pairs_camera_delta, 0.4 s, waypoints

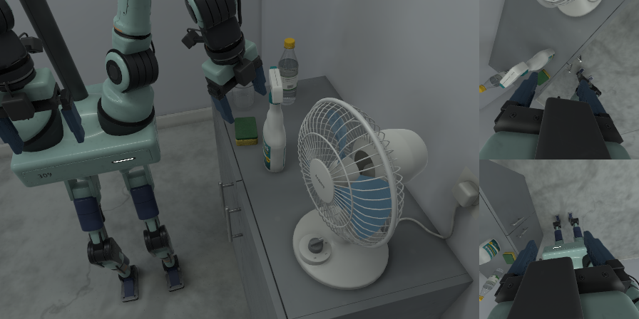R -334 -37 640, 4 69 72, -97 19 -13, 94. L 8 -116 737, 23 56 79, -71 65 -26, 82. Camera 747, -4 -69 -72

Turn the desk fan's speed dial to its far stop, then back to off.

R: position x=+0 y=+0 z=+0 | L: position x=+2 y=+154 z=-7 rotation rx=-6.0 ry=-8.3 rz=-29.6 grip=-6
